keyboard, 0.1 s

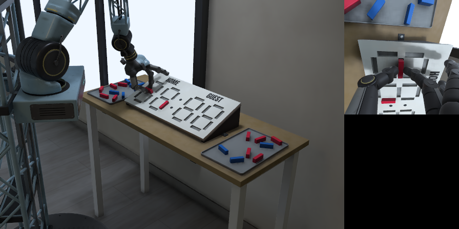R -111 731 1849, 37 90 24, 65 -44 62, 10, tips 0 -20 176, 30 111 167, 0 13 179, -30 111 168. Base. Camera 822, 0 43 90, 100 -1 0

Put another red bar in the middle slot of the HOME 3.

> f1 x10
